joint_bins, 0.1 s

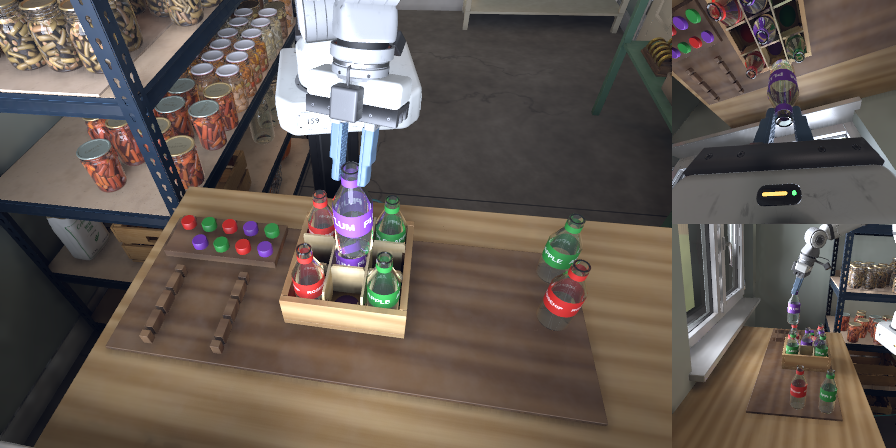R joints -6 20 96 -12 50 39, 638 26 341, 27 -13 -95, 44 90 1, 24. Torso joints 536. Camera 1067 11 702, -69 -1 -73, 4 100 -5

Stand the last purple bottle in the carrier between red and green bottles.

130 130 135 127 119 129 0 128
